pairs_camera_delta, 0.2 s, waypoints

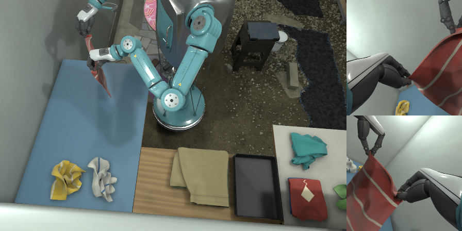R -430 -395 1073, -31 69 65, -55 43 -72, 0, tips 15 39 125, 22 50 126, 3 46 125. L -356 -221 998, -48 43 76, 86 5 51, 0, tips 14 -37 125, 22 -51 126, 4 -47 125. Base. Camera 1213, 2 -40 -92

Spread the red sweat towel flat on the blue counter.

R: position x=+1 y=+1 z=-1 rotation rx=+0.1 ry=+0.0 rz=+0.1 thumb thumb_x=+4 thumb_y=+33 thumb_z=-16 index index_x=-4 index_y=-22 index_z=-11 middle middle_x=+3 middle_y=-9 middle_z=-6 | L: position x=+1 y=+1 z=-1 rotation rx=+0.1 ry=+0.0 rz=+0.1 thumb thumb_x=+4 thumb_y=-34 thumb_z=-16 index index_x=-4 index_y=+23 index_z=-12 middle middle_x=+1 middle_y=+8 middle_z=-5 | base forward=+0 left=+1 turn_left=+0.0
